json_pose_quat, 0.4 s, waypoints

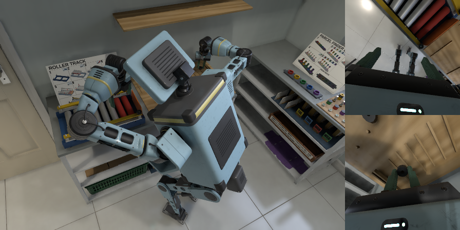R 338 -656 829, 0 0 -100, 85 53 0, 28. L 413 129 1065, 0 0 -100, 0 -100 0, 110. Base. Camera -198 697 1880, 32 -58 -75, -83 -55 7
{"right": {"position": [0.338, -0.656, 0.829], "rotation": [0.001, 0.484, 0.875, 0.000], "gripper": 0.028}, "left": {"position": [0.413, 0.129, 1.065], "rotation": [0.000, 1.000, 0.001, 0.000], "gripper": 0.110}, "base": [0.000, 0.000, 0.000]}

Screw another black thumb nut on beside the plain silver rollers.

{"right": {"position": [0.338, -0.646, 0.829], "rotation": [0.001, 0.465, 0.886, 0.000], "gripper": 0.018}, "left": {"position": [0.413, 0.129, 1.066]}}
